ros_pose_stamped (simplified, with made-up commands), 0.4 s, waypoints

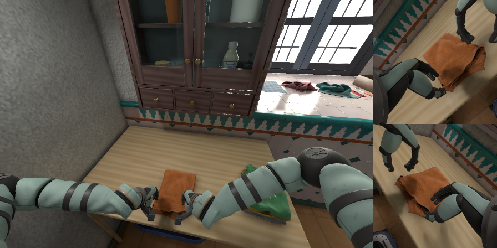R 337 66 871, -17 20 -97, 94 32 -10, 30, tips 13 18 104, 18 61 105, 4 60 105. L 334 199 871, -11 -5 -99, -99 5 10, 31, tips 13 -17 104, 18 -61 105, 3 -61 105. Base. Head 10 33. Camera 112 17 1457, 79 14 -59, 17 -98 -1
right_pose: {position: {x: 0.3374, y: 0.0663, z: 0.8710}, orientation: {x: -0.581, y: -0.804, z: -0.030, w: 0.127}}
right_gripper: {position: 0.0301}
right_thumb: {thumb_x: 0.0127, thumb_y: 0.0179, thumb_z: 0.1044}
right_index: {index_x: 0.0180, index_y: 0.0608, index_z: 0.1051}
right_middle: {middle_x: 0.0036, middle_y: 0.0605, middle_z: 0.1053}
left_pose: {position: {x: 0.3339, y: 0.1994, z: 0.8711}, orientation: {x: 0.688, y: -0.724, z: -0.019, w: 0.055}}
left_gripper: {position: 0.0310}
left_thumb: {thumb_x: 0.0125, thumb_y: -0.0175, thumb_z: 0.1044}
left_index: {index_x: 0.0176, index_y: -0.0609, index_z: 0.1053}
left_middle: {middle_x: 0.0032, middle_y: -0.0612, middle_z: 0.1052}
base: {forward: 0.0000, left: 0.0000, turn_left: 0.000}
head: {pan: 0.174, tilt: 0.576}

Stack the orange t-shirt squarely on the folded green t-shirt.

right_pose: {position: {x: 0.4020, y: 0.0664, z: 0.9036}, orientation: {x: -0.617, y: -0.777, z: -0.015, w: 0.127}}
right_gripper: {position: 0.0311}
right_thumb: {thumb_x: 0.0126, thumb_y: 0.0176, thumb_z: 0.1046}
right_index: {index_x: 0.0180, index_y: 0.0611, index_z: 0.1057}
right_middle: {middle_x: 0.0035, middle_y: 0.0612, middle_z: 0.1056}
left_pose: {position: {x: 0.4009, y: 0.2009, z: 0.9037}, orientation: {x: 0.655, y: -0.749, z: -0.007, w: 0.097}}
left_thumb: {thumb_x: 0.0126, thumb_y: -0.0176, thumb_z: 0.1044}
left_index: {index_x: 0.0180, index_y: -0.0608, index_z: 0.1047}
left_middle: {middle_x: 0.0035, middle_y: -0.0613, middle_z: 0.1050}
